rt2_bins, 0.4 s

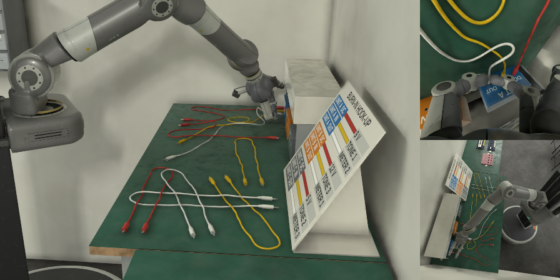R 867 9 32, 57 9 -82, 50 74 44, 2, tips 0 -15 158, 30 125 157, 0 10 161, -30 124 157. Base. Camera -120 -1391 560, 43 83 -35, 89 -46 0

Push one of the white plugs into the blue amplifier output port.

0 133 125 128 128 128 128 255 128 128 128 128 128 128 128 128 128 128 128 128 128 128 128
